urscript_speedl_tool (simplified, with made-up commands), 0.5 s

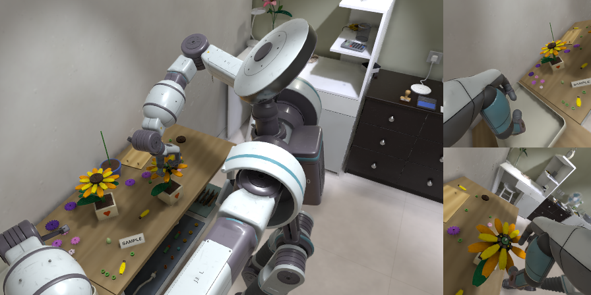R -224 1047 1101, -1 100 -7, 62 6 78, 39, tips 22 17 145, 22 99 146, 9 54 93. L -532 918 586, 0 100 0, 67 0 -74, 14, tips 24 -34 133, 26 -82 135, 9 -54 93. Base. Camera 1271, 0 64 77, 100 0 0

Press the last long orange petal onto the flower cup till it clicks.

right: speedl(in_tool([0.024, -0.026, -0.001, 0.09, 0.05, -0.03]), a=5)
right: rq_move(172)
right: set_thumb([0.000, 0.000, 0.000])
right: set_index([0.000, 0.000, 0.000])
right: set_middle([0.000, 0.000, 0.000])
left: speedl(in_tool([0.000, 0.000, 0.000, 0.00, 0.00, 0.00]), a=5)
left: rq_move(225)
left: set_thumb([0.000, 0.000, 0.000])
left: set_index([0.000, 0.000, 0.000])
left: set_middle([0.000, 0.000, 0.000])
set_base([0.000, 0.000, 0.000])
